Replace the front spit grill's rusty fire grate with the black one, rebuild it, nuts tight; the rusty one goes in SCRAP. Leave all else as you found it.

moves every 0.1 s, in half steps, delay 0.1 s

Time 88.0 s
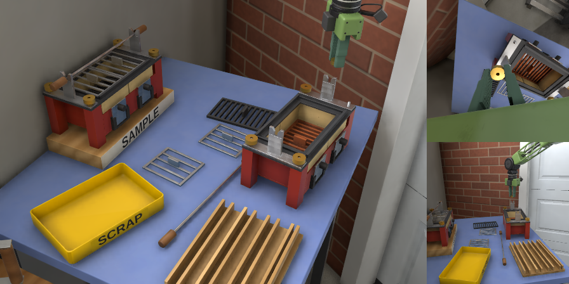C537 R575652524500600499508499400024e586548416

R482504525501576501500
R482508525500576500500
R482510525500574500500
R481512526500574500500
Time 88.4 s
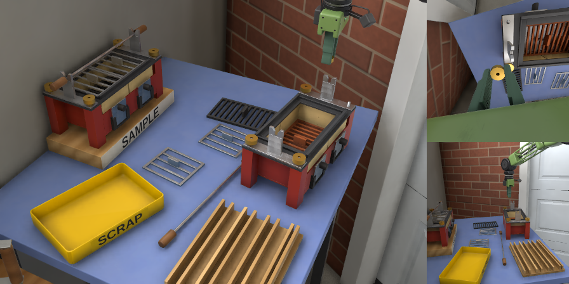C537 R571653529500600500452500412024e584553420

R484518526500574500500
R484524526500574500500
R482530525501574501500
R482540525500574500500
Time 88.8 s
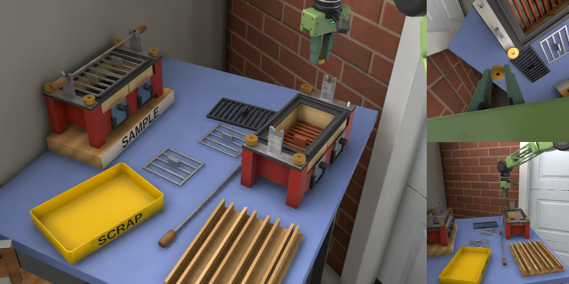C537 R568657534500600500416500446024e581560425

R482546525500574500500
R482554525500576500500
R482560525501576499500
R482570525501574499500
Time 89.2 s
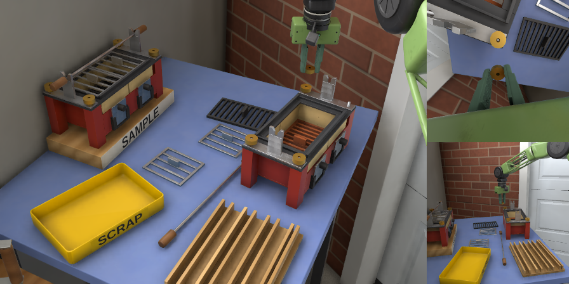C537 R563669540500600500400500508024e579569431

R482580525501572501500
R486588523501568501500
R489590517500550500500
R492586512500532500500
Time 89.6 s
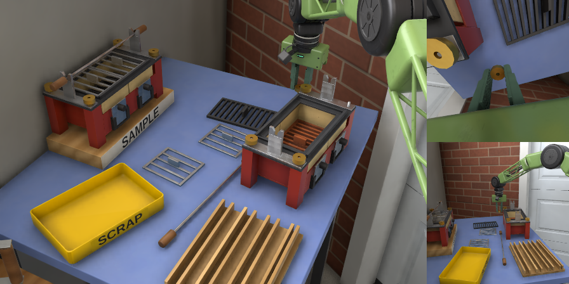C537 R560684545500600500415500553024e576581437

R497562506501518501500
R500538500
R500514500
hold
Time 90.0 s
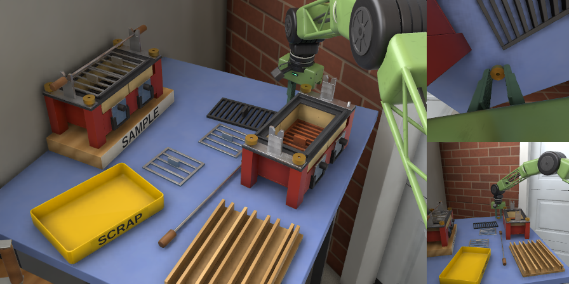C537 R559699546500600500424500566024e575589441

hold
hold
hold
R501506499
R499514499499500499500
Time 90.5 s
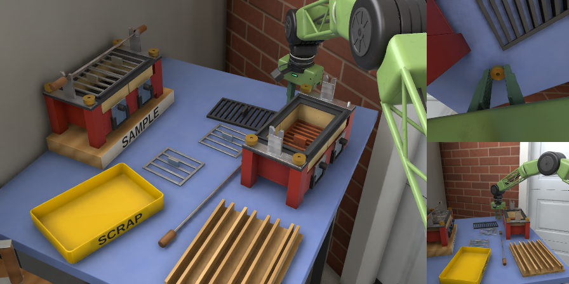C537 R559699546500600500424500565024e575590441

R499518499
R500516500
hold
R500502500
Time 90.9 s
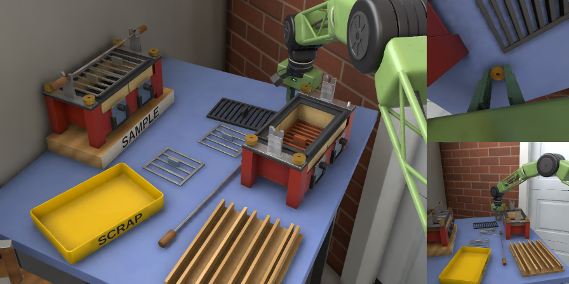C537 R559703546500600499424501565024e575592442

hold
hold
R500500500500500500510
hold
hold
